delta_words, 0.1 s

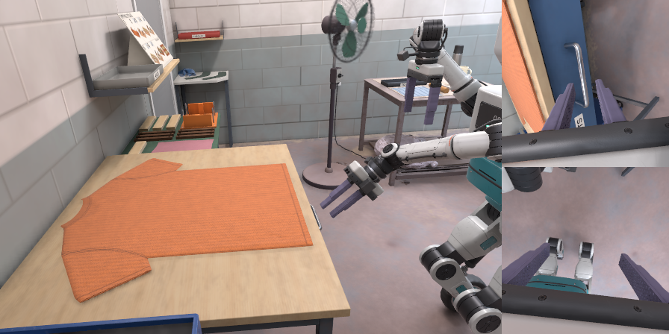R 534 365 1113, 0 100 0, -6 0 100, 128. L 222 617 953, -74 67 -4, 67 74 4, 39. Base. Camera 694, -2 43 90, 100 5 0

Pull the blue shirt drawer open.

L left 4 down 4 tipaway 0 B500500500
